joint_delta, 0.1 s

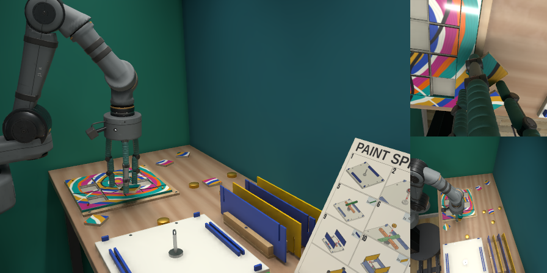R joints -1 17 10 135 -9 46 -81, 438 -49 72, -6 5 -100, 78 -63 -8, 57. Torso joints 682. Base. Camera 138 -1195 522, 42 87 -27, 89 -45 -5

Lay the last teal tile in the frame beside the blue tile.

R458443519487500501438498
